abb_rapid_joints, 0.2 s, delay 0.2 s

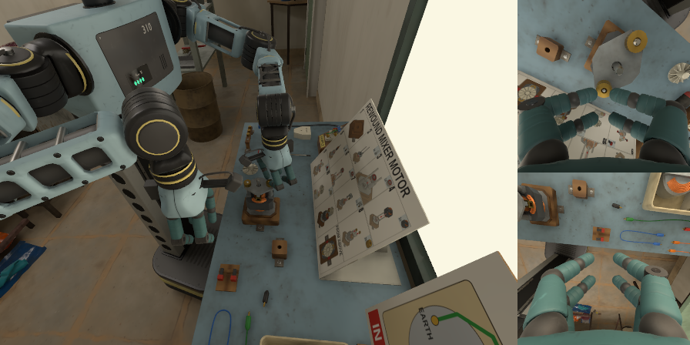R joints 74 75 -71 121 -92 95 -66, 403 -299 251, 0 0 -100, 37 -93 1, 24, tips 19 -20 131, 19 20 131, -19 21 131, -19 -20 131. L joints 71 3 -85 73 71 -88 24, 467 -51 138, 0 1 -100, -71 71 1, 13, tips 19 14 108, 19 -15 109, -19 -14 109, -19 14 109. Torso joints 778. Base. Camera 611 -478 619, -29 65 -70, 94 34 -7
T_ROB_R: MoveAbsJ [73.9,74.7,-71.1,121.3,-92.3,95.0,-65.7], vmax, fine, tool0;
T_ROB_R: g_MoveTo 24.4;
T_ROB_R: Set_thumb [18.7,-20.3,131.1];
T_ROB_R: Set_index [18.6,20.3,131.3];
T_ROB_R: Set_middle [-18.6,20.6,130.6];
T_ROB_R: Set_ring [-18.6,-20.3,130.7];
T_ROB_L: MoveAbsJ [71.2,3.1,-85.0,72.7,70.9,-88.3,24.0], vmax, fine, tool0;
T_ROB_L: g_MoveTo 12.8;
T_ROB_L: Set_thumb [18.6,14.0,108.5];
T_ROB_L: Set_index [18.6,-14.9,108.6];
T_ROB_L: Set_middle [-18.6,-14.3,109.1];
T_ROB_L: Set_ring [-18.6,14.2,109.0];
Set_torso [777.5];
Set_base [0.0,0.0,0.0];

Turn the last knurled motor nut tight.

T_ROB_R: g_MoveTo 24.3;
T_ROB_R: Set_thumb [18.9,-20.2,130.5];
T_ROB_R: Set_index [18.6,19.9,130.5];
T_ROB_R: Set_middle [-18.6,21.2,130.6];
T_ROB_R: Set_ring [-18.6,-20.6,130.8];
T_ROB_L: MoveAbsJ [68.5,4.7,-82.2,76.1,68.0,-90.6,54.0], vmax, fine, tool0;
T_ROB_L: g_MoveTo 12.6;
T_ROB_L: Set_index [18.6,-14.7,108.6];
T_ROB_L: Set_middle [-18.6,-14.2,109.2];
T_ROB_L: Set_ring [-18.6,14.1,109.1];
